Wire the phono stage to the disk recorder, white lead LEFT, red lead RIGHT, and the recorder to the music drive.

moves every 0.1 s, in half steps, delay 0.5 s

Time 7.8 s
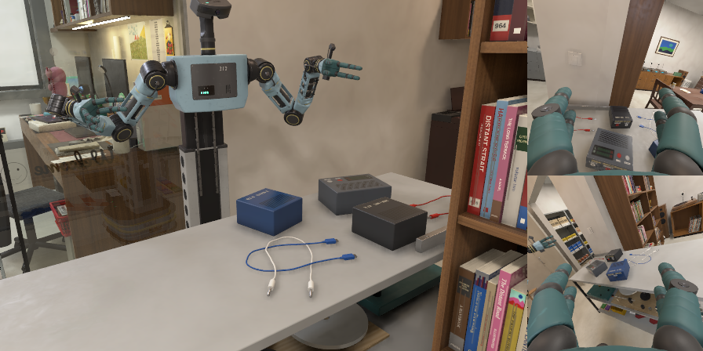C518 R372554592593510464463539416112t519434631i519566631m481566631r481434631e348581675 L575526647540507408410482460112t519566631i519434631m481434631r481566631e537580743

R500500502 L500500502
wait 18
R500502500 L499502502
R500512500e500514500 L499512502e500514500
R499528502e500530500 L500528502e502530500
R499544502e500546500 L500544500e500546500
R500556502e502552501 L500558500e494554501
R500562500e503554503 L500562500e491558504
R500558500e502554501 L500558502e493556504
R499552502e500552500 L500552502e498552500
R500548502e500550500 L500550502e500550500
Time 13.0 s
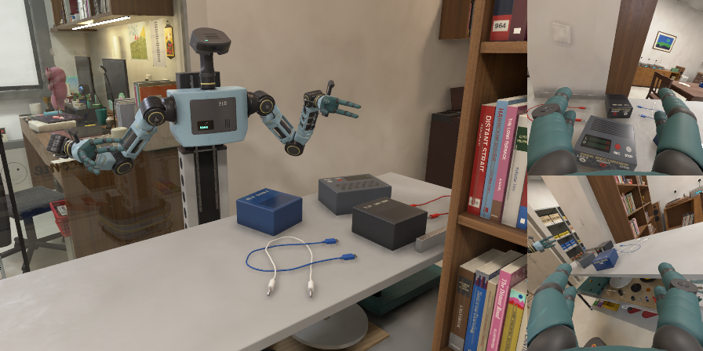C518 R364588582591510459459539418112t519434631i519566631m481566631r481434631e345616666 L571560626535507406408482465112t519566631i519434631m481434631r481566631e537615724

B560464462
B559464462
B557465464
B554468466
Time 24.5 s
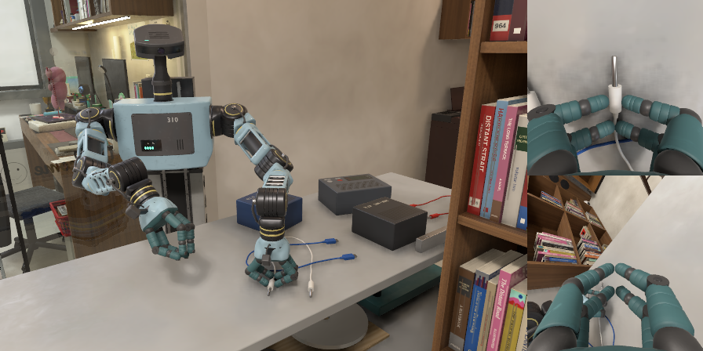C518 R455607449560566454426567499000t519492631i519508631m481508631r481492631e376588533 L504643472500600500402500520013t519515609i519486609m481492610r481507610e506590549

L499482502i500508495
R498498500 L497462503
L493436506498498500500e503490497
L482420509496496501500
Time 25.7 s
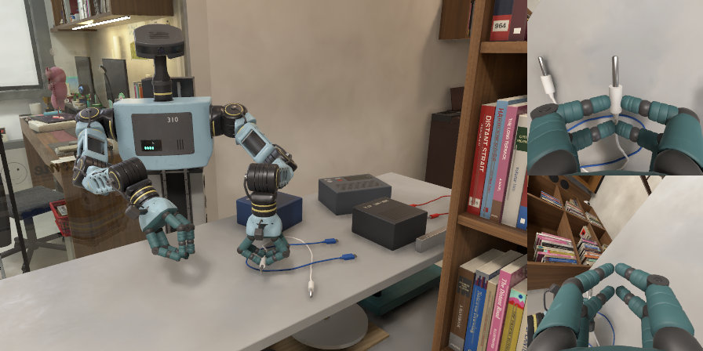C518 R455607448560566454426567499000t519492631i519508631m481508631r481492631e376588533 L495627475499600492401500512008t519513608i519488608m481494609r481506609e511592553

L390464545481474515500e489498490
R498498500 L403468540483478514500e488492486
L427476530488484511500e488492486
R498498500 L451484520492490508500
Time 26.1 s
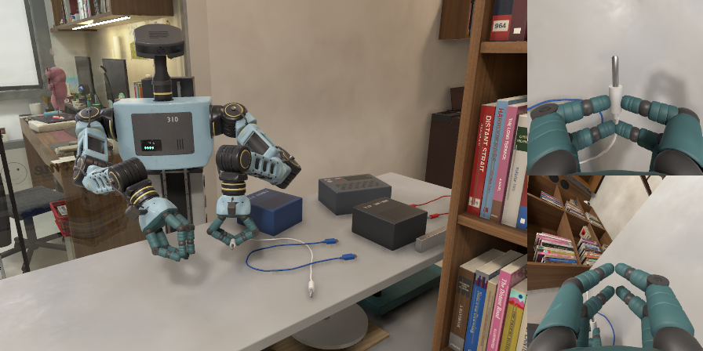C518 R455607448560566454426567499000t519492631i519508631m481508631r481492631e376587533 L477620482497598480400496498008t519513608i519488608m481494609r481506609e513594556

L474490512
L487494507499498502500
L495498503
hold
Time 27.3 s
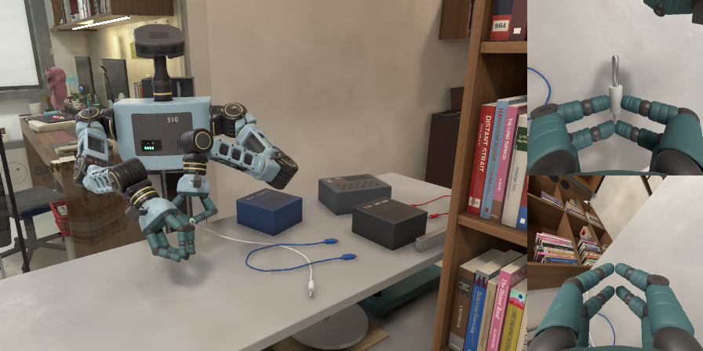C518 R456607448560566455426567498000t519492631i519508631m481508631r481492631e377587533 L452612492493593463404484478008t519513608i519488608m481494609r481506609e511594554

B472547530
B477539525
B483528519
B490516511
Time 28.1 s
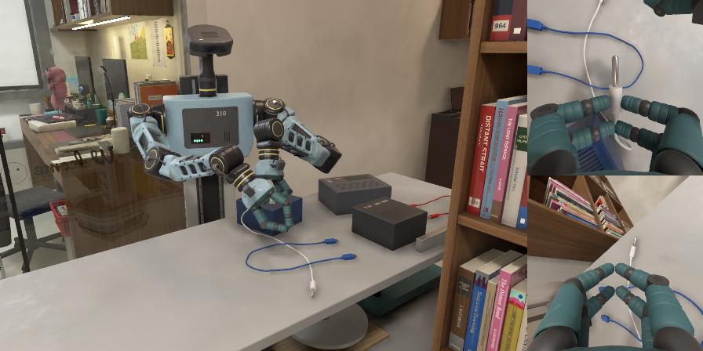C518 R516607483566566464427567486000t519492631i519508631m481508631r481492631e424587554 L506612526498592462409483463008t519513608i519488608m481494609r481506609e553594596

B487549528
B485555531
B485556532
B486552530
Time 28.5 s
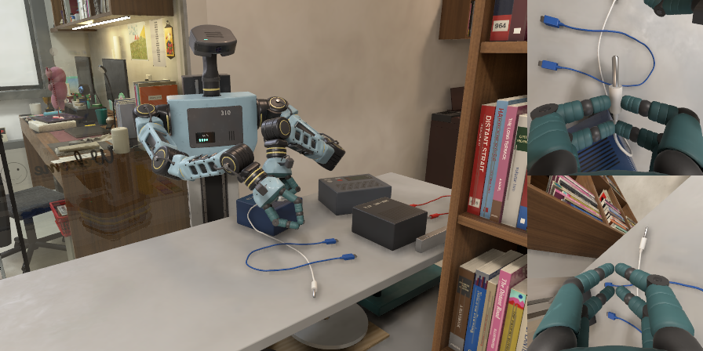C518 R523607487568565467428568485000t519492631i519508631m481508631r481492631e432586557 L512612529501593463409485461008t519513608i519488608m481494609r481506609e560594603

B488544526
B491533520
B495521513
hold
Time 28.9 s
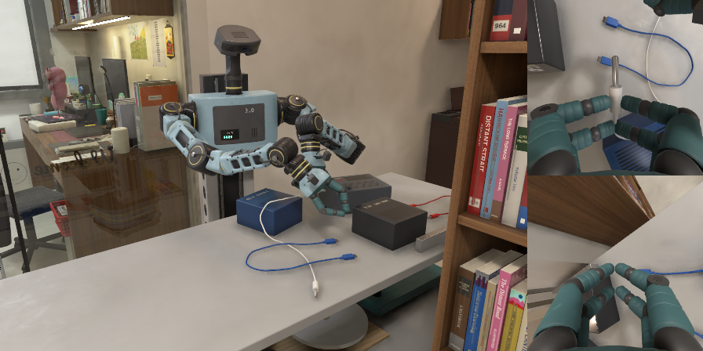C518 R555607505570566472429567479000t519492631i519508631m481508631r481492631e453587565 L540612546502593462413483454008t519513608i519488608m481494609r481506609e577594619

hold
hold
hold
hold
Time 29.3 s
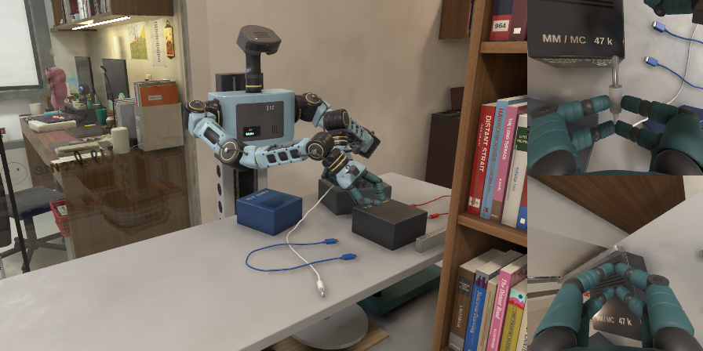C518 R581607522572566477430567474000t519492631i519508631m481508631r481492631e478587576 L563612563505592462417483448008t519513608i519488608m481494609r481506609e597594640

hold
hold
hold
hold
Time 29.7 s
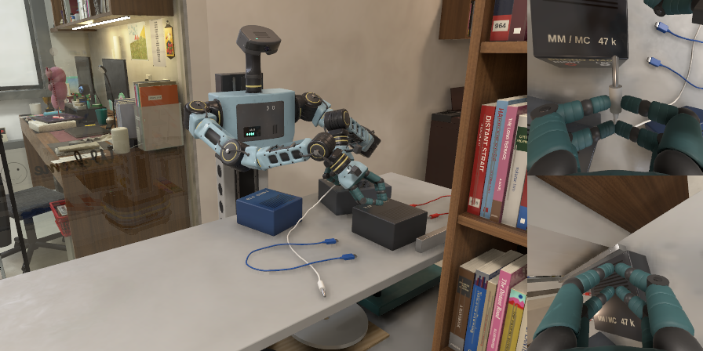C518 R580607521572566477431567474000t519492631i519508631m481508631r481492631e478587576 L562612562506593463416484447008t519513608i519488608m481494609r481506609e597594640

hold
hold
R499514504
R501530506500498500500
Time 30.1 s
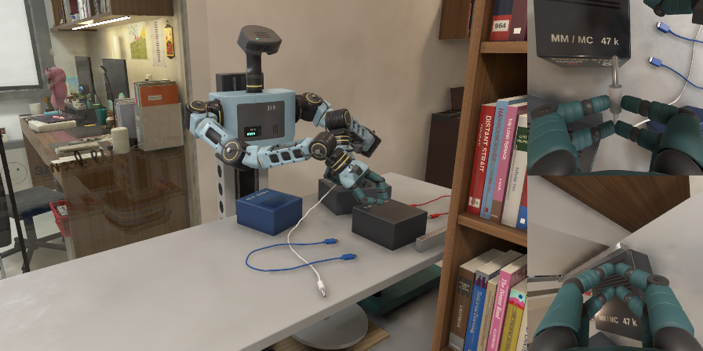C518 R581607522572566477430567474000t519492631i519508631m481508631r481492631e478587576 L563612562505593463417484447008t519513608i519488608m481494609r481506609e597594641

R501542506
R501542504
R499538504
R497532503
R497532503
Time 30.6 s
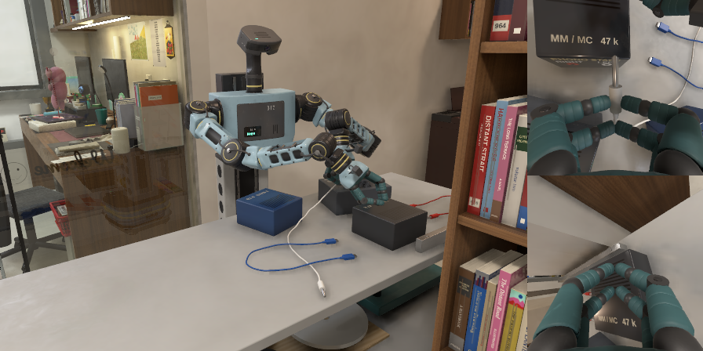C518 R581608522572566477430567474000t519492631i519508631m481508631r481492631e478587576 L563612562505593463417484447008t519513608i519488608m481494609r481506609e597594641

R496536501m500506502
R499530502m500507503
R501526504m500507503
Rm500507504
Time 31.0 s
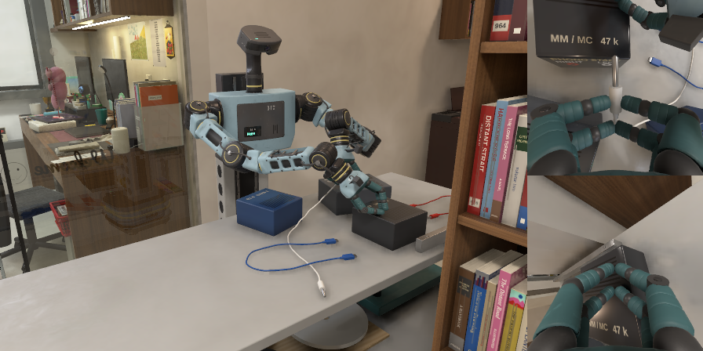C518 R582615522572565478431567473000t519492631i519508631m481504629r481491631e479589578 L563612562505593463417484447008t519513608i519488608m481494609r481506609e597594641

Rm500507504
Rm500507504
Rm500507504
Rm500507504 L500502498506500501500
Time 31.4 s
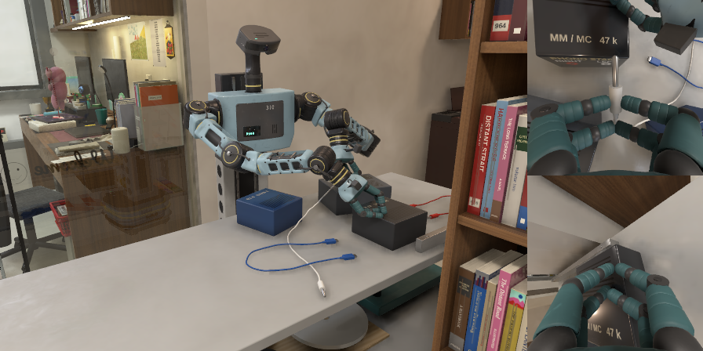C518 R581617522572565478431567473000t519492631i519508631m481495624r481486633e479589578 L562612562506593462416484447008t519513608i519488608m481494609r481506609e597594641

Rm500507504 L497506497515500503500e494482477
Rm500507504 L494510493528500504500e491468463
Rm500507504 L494512491534502504500e487458454
R504516507m500507504 L491516490540502503500e479456447
L491524490540502503500e475458448
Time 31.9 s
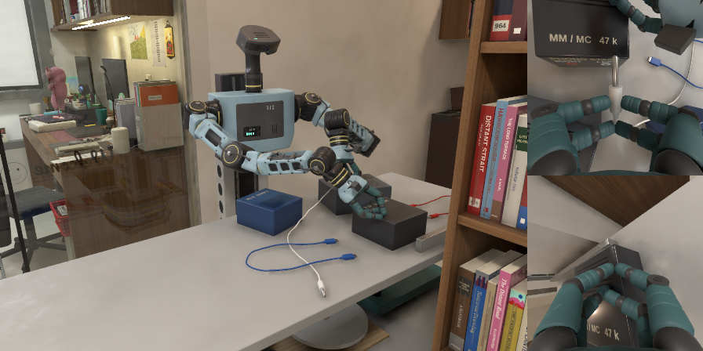C518 R580618522572566478431567473000t519492631i519508631m481492621r481484633e479589578 L562612562506593463416484447008t519513608i519488608m481494609r481506609e597594641

Rm500507504 L494540491532500503500e483464463
Rm500507504 L496558493521500503500e491476480
L500572498e497498495
Rm500506504 L502578500504500501500
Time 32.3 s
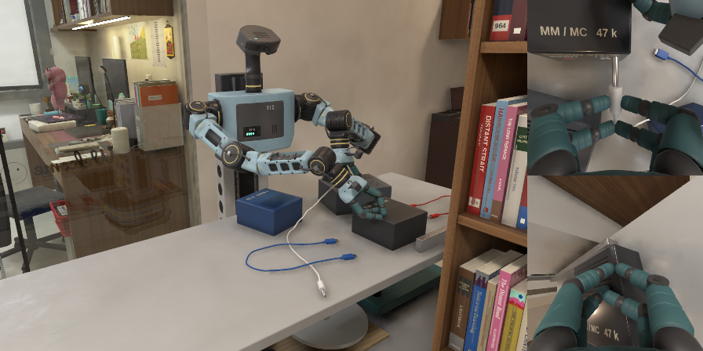C518 R581618522572566478431567473000t519492631i519508631m481492620r481484633e479589578 L561614561503598478416491446008t519513608i519488608m481494609r481506609e596589635

L505574503
L507562504
L512538507
L517518510
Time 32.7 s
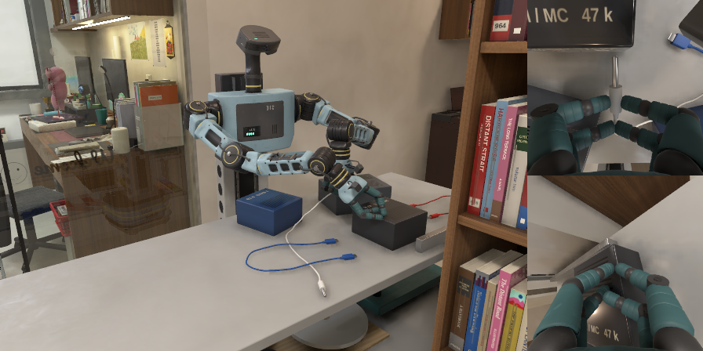C518 R581618522572566478431567473000t519492631i519508631m481491619r481484633e479589578 L560622560502600497416500445008t519513608i519488608m481494609r481506609e593583628

L522504513
L519500512
L518500506
L516500496
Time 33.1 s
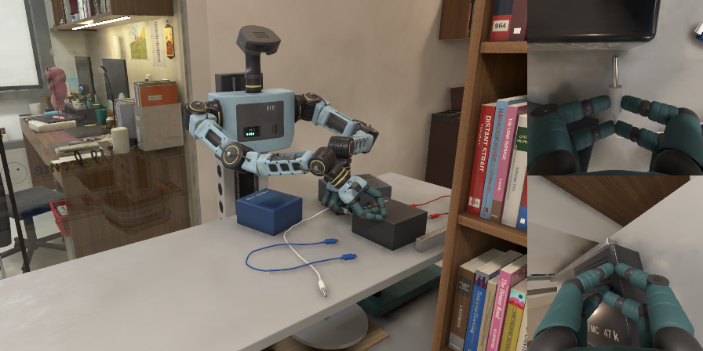C518 R581618522572566478431567473000t519492631i519508631m481491618r481484633e479590578 L561634560502600498416501445008t519513608i519488608m481494609r481506609e593586629

L514500490
L511498487
hold
hold
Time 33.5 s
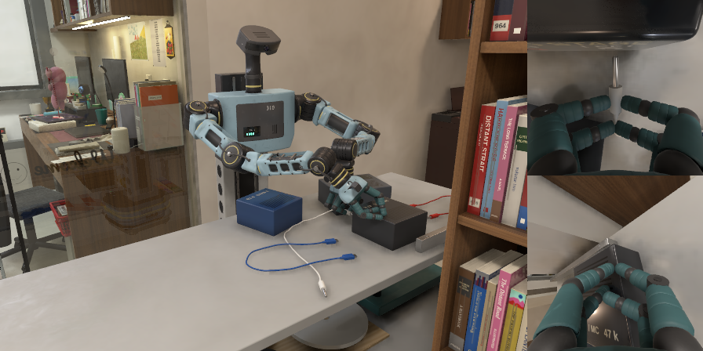C518 R581618522572566478431567473000t519492631i519508631m481491618r481484633e479590578 L564635562502600498416500445008t519513608i519488608m481494609r481506609e595587632

L502500500
hold
hold
hold
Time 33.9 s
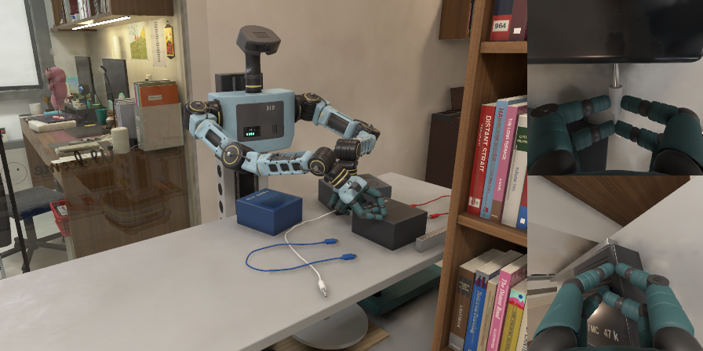C518 R581618522572566478431567473000t519492631i519508631m481491618r481484633e479590578 L566635560502600498416500445008t519513608i519488608m481494609r481506609e595586632

hold
L502500501
L504500501
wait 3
Rm500523512 L507500494t500490493i500515488m500516486r500484486
L513500485t500484486i500522477m500523474r500478474
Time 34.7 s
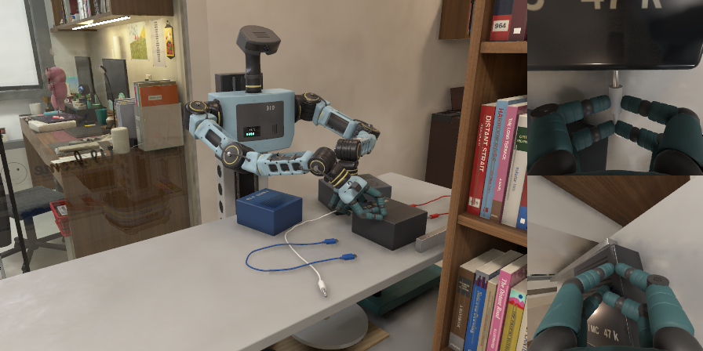C518 R581618522572566478431567473000t519492631i519508631m481491618r481484633e479590578 L566635559502600498416500445008t519513608i519488608m481494609r481506609e594586631

R504518507 L517500477t500482482i500524471m500525468r500476468
Rm500523511 L520500472r500476469
R501524506500500500500m500523511 L522502472
R501526504 L522502472t500483485
R503526503m500524510 L516502482i500523472
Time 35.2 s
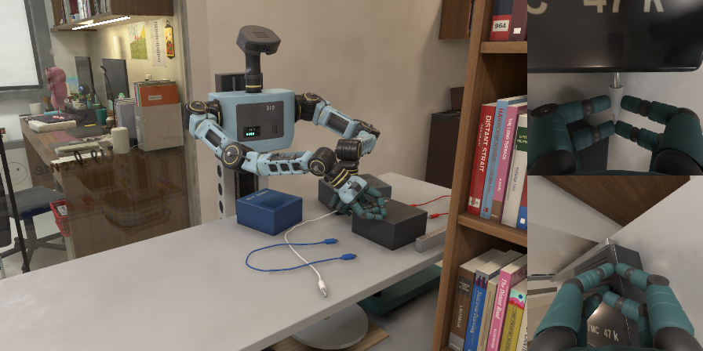C518 R581618522572566478431567473000t519492631i519508631m481492619r481485633e479589578 L567635559502600498416500445007t519512607i519489608m481494609r481505608e594586631

R503524503 L509500494
R503522503 L504500501
R501520504 L501500506
hold
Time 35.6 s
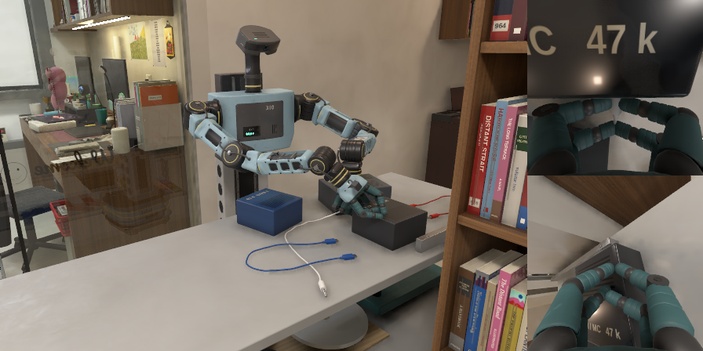C518 R581618522572566478431567473000t519492631i519508631m481494620r481486633e479589578 L569635556502600498416500446005t519511605i519490607m481495608r481505608e592585629

hold
L501500504
hold
hold
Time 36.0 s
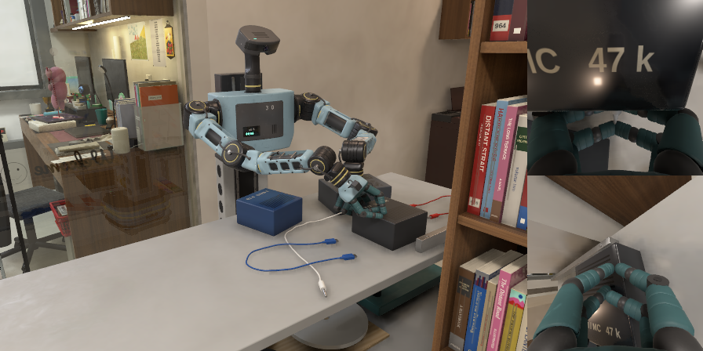C518 R581618523572566479431567473000t519492631i519508631m481495620r481487633e480589578 L570635554502600497416500446005t518511605i519490607m481495608r481505608e592585628

L500500502500500500500
hold
hold
hold
R500496502t500486498i500517497m500525497r500488495 Lt500485487i500522474m500522471r500478471
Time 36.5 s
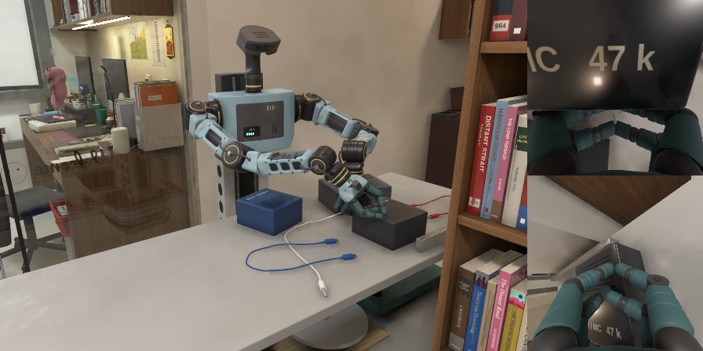C518 R581618523572566479431567473000t519492631i519508631m481495620r481487633e479589578 L570635555502600498416501445005t519511605i519490607m481495608r481504608e592585629

R497472503t500481486i500521482m500526489r500484480 Lt500492494i500515486m500513485r500487485
R478444501500504500500t500482482 Lt500504501i500499498m500495497r500505497
R451428504503508503500t500491485i500509485r500492485 Lt500510503i500490502m500484501r500516501
R416444502508512506500t500499490i500501490r500500490 Lt500510504i500488502m500482502r500517502
R389470502511516510500t500506494i500495494r500505494 Lt500509503i500489502m500485502r500516502
R372490498513520513500t500502499i500497499m500497498r500503499e421542480 Lt500503501i500495501m500494501r500506501
R368498499513520513500t500509495i500485492m500485491r500515492e420536482 L498498500m500499500r500501500
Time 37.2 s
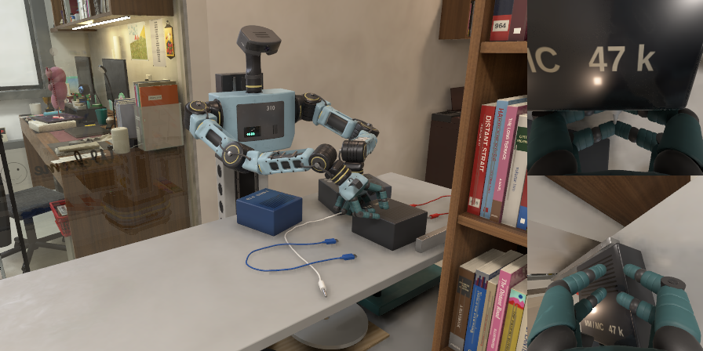C518 R581615523572567479430566473028t519478624i519522623m481514615r481477623e479589578 L570635555502600498416500446006t519511606i519490607m481495608r481505608e592585629

R368500499514520515500t500502498i500497498m500499499r500503498 L499492502t500498500i500501500
R369500501514520515500t500501499i500500499m500504502r500500499 L499486504m500501500
R366500500512522516500 L499478504t500499500
R366500500512522514500 L499472504
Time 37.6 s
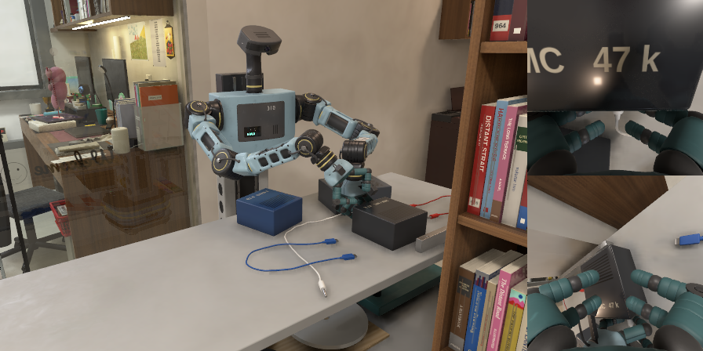C518 R566607523567570476426565482032t519476610i519524610m481521609r481476610e471594575 L570636555502600498416500445028t519522609i519479609m481478609r481522609e593585629

R366502500512524514500 L499466502
R368502499512524514500e426512501 L499462502
R369502501510524514500 L498458500
R368500499510524514500 L500454500
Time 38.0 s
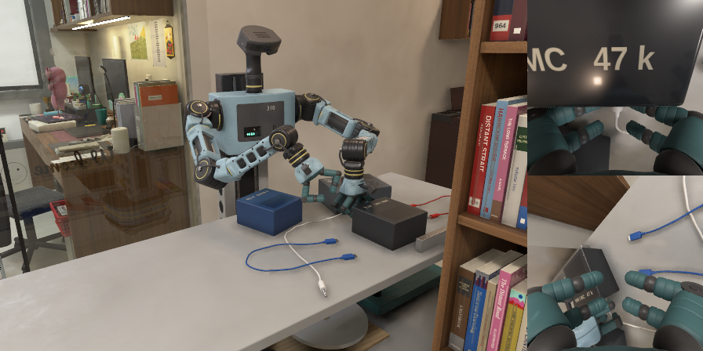C518 R541607522557578473419558498025t519479608i519520608m481519608r481480608e453602572 L570634555502600498416500445026t519521609i519479609m481479609r481522609e593584629

R368500499508524515500 L498452499
R368500499508524515500 L499452496498498500500
R369500501508524515500 L497454488494498499500
R369500501508524515500e426496516 L497460480490500500500
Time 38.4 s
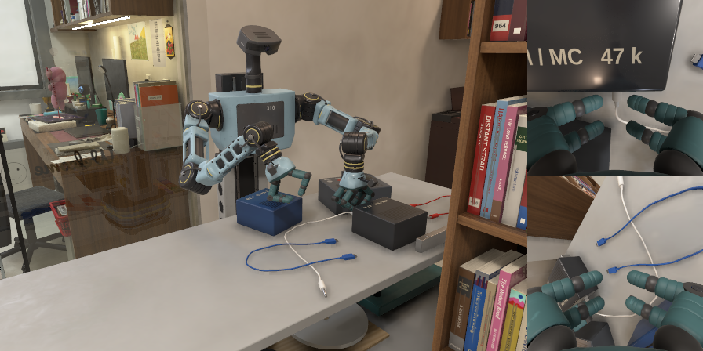C518 R520607521548583471416553511026t519479609i519521609m481521609r481479609e443605573 L570628555502600498416500445026t519521609i519479609m481479609r481522609e593582629

R369500501505524513500e424492518 L495466470485500499500
R366502500505526513500 L493474463483500498500
R368502499505526513500 L493482461483500498500
R369502501503526514500 L492486459483500498500
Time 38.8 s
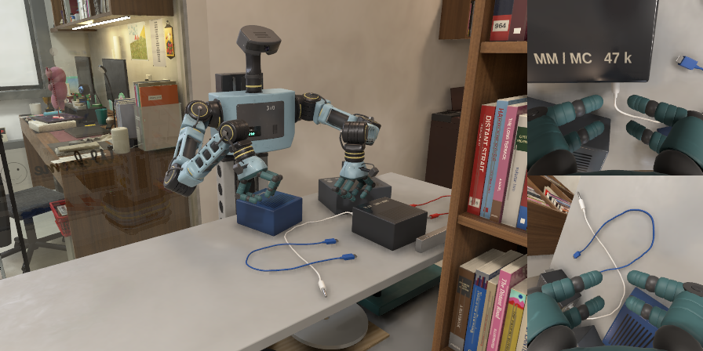C518 R494607521536588468415545528026t519479609i519521609m481521609r481479609e427607575 L570619554502600496417500445026t519521609i519479609m481479609r481522609e594578627

R370500501503526514500 L493492461481500498500
R369500501501526514500 L494494460481498498500
R369498501501526512500 L494494460481498498500
R369500501499526513500e442486539 L494494460481498498500
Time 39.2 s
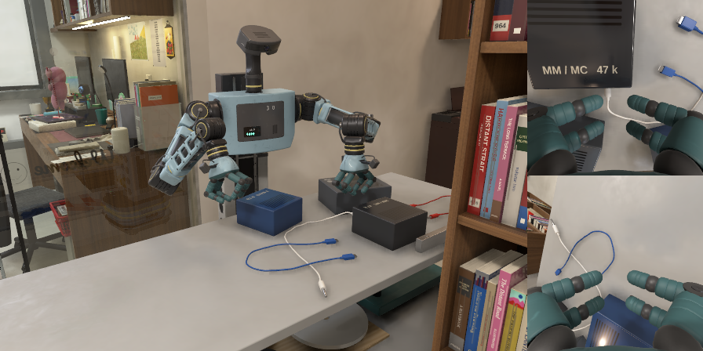C518 R474608520526590466417539540026t519479609i519521609m481521609r481479609e417606578 L569614548503599489417496445026t519521609i519479609m481479609r481522609e593576626

R369500501499528513500e446486540 L494494460481500498500
R369500501499528513500 L494494460481500496500
R369500501499526513500 L494494460481500496500
R369500501497526513500 L494494458479500499500
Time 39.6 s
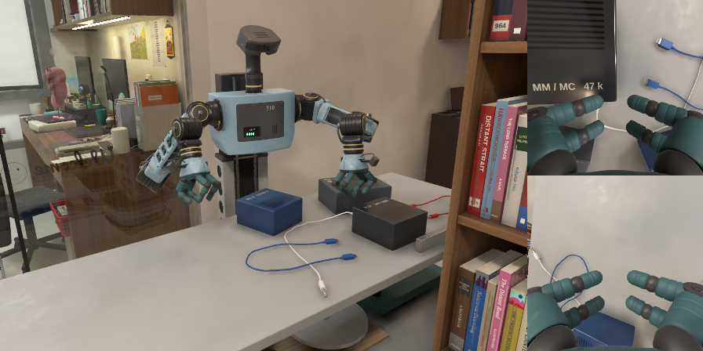C518 R448608520513592464422532554026t519479609i519521609m481521609r481479609e403605586 L568613540504597477417491445026t519521609i519479609m481479609r481522609e590575623

R369500501497526513500 L494494460479500499500
R370500501495528512500 L494494460481498498500
R370500501495528512500e479496532 L493496461481498498500
R373500502495526512500e480494529 L494494460481500498500
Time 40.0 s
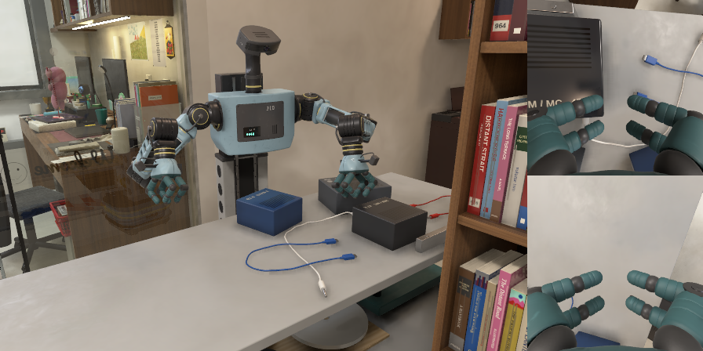C518 R425609519502593462430528566026t519479609i519521609m481521609r481479609e394603593 L566612532506594467417486446026t519521609i519479609m481479609r481522609e588575621

R385500503495522512500e483494525 L495494464483500498500
R404500503494520510500e488496517 L496494468483500498500
R431500502496514507500 L496496474485500499500
R453498501497510505500 L497496478487500499500
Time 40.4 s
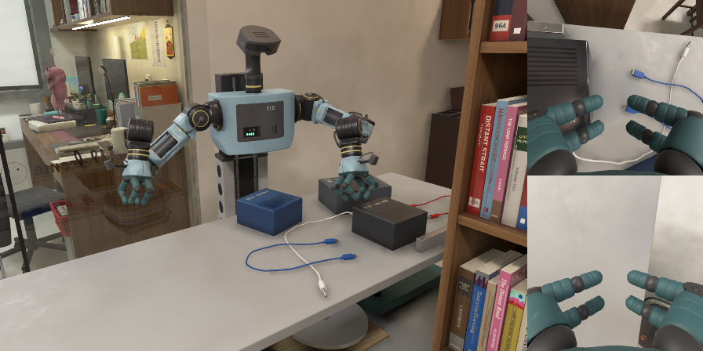C518 R405609518492591461438526574026t519479609i519521609m481521609r481479609e391604598 L565611525506590458417481448026t519521609i519479609m481479609r481522609e586575620

R467498502497508505500 L498498482490500500500
R474498502 L499498486
R474500502497506503500 L500498490494500499500
R476500504499504502500 L501496494
